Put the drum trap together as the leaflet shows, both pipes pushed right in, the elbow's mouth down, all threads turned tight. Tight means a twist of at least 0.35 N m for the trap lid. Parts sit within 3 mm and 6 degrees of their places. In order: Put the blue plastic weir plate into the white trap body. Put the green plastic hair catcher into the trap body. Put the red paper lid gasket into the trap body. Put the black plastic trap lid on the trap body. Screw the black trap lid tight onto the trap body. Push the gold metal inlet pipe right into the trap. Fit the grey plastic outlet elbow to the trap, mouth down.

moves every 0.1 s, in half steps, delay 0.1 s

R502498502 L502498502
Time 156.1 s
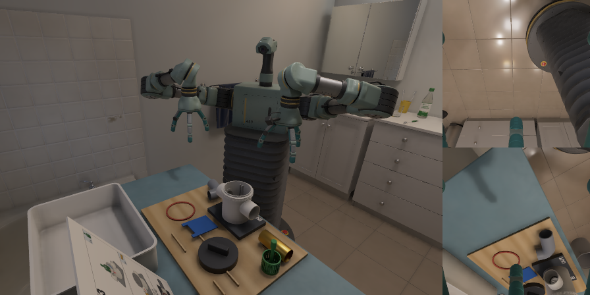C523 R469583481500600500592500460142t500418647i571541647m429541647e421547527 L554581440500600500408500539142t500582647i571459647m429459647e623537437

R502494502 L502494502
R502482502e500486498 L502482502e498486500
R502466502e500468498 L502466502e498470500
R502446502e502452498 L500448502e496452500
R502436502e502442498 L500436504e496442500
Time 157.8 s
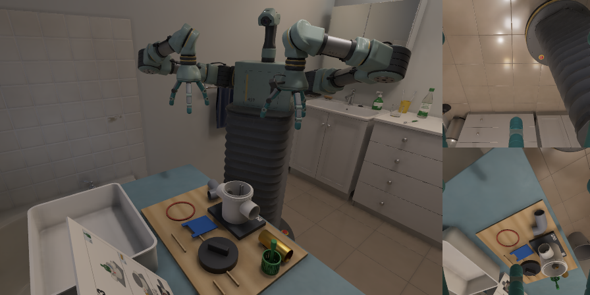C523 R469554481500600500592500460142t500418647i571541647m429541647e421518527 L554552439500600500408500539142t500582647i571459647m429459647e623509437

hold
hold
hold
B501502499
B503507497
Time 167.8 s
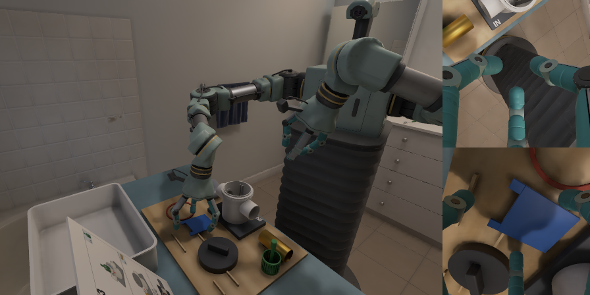C523 R481620391486599490579517559092t500446647i547527647m453527647e485548466 L545559387474591534445458572034t500525647i522488646m478488646e624528346

R502510500
hold
hold
hold
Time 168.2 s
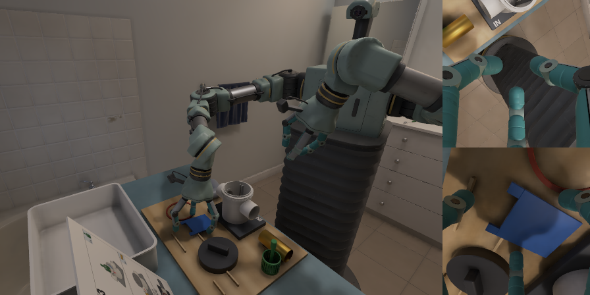C523 R481621390486598490579517559092t500446647i547527647m453527647e485549466 L545559387474591534445457572034t500525647i522488646m478488646e624528346

hold
Rt500508500i493496500m507496500
Rt500512500i490494500m510494500
Rt500512500i490494500m510494500
Rt500510500i490494500m509495500
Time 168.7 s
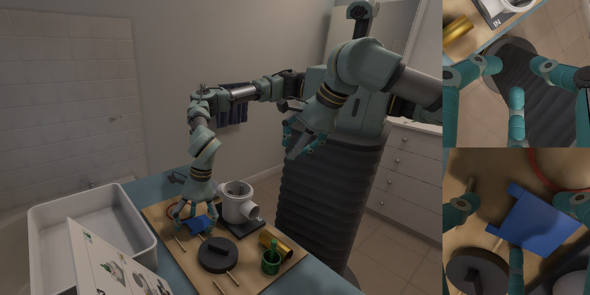C523 R481621391486598490579517559073t500456647i539523647m461522647e485549466 L545559387474591534445458572034t500525647i522488646m478488646e624528346

Rt500508498i489494498m511494498
Rt500504499i493496499m507496499
R502498502t500506499i490495498m510495498
Rt500505499i489496498m511495498
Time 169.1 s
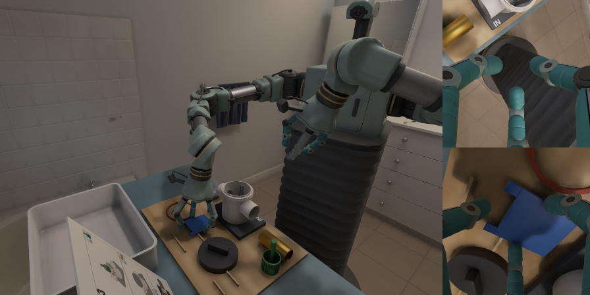C523 R481621391486598490579517559062t500464646i536519646m464519646e485549466 L545559387474591534445458572034t500525647i522488646m478488646e624528346

Rt500506499i488495497m512495497
Rt500496501i497501500m503501500
Ri496502500
Ri495503500m504503500
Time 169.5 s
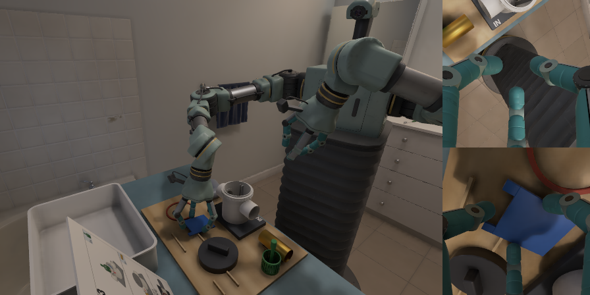C523 R481621391486599490579517559061t500464646i536518646m464517646e485549466 L545559387474591534445457572034t500525647i522488646m478488646e624528346

Rm505503500
Ri494502500
Rm506502500
R502496502i493501500m507501500
